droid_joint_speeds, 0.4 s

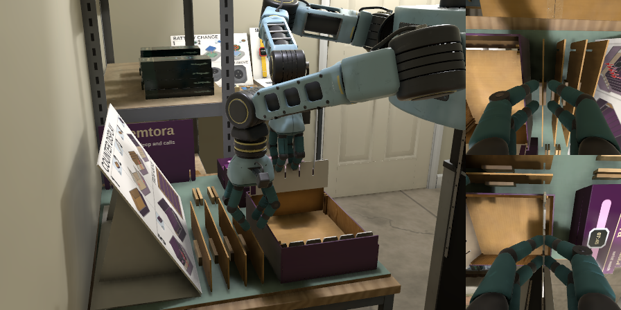R joints 104 25 -110 108 -82 73 -10, 404 -46 148, -1 -1 -100, 0 -100 1, 0, tips 19 -5 131, 19 8 130, -19 7 130, -19 -6 130. L joints 96 23 -113 80 -80 70 53, 527 102 103, 0 0 -100, 100 -1 0, 13, tips 19 14 131, 19 -14 131, -19 -14 131, -19 14 131. Torso joints 736. Base. Camera 750 890 525, -22 -92 -34, -97 24 -2

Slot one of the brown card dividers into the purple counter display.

[-0.08, -0.03, -0.06, -0.04, -0.08, -0.07, 0.00, 1.00, 0.000, 0.000, 0.000, 0.000, 0.000, 0.000, 0.000, 0.000, 0.000, 0.000, 0.000, 0.000, -0.08, -0.02, -0.03, -0.04, -0.05, -0.07, 0.00, 1.00, 0.000, -0.020, 0.000, 0.000, 0.016, 0.000, 0.000, 0.016, 0.000, 0.000, -0.018, 0.000, 0.000, 0.000, 0.000, 0.000]
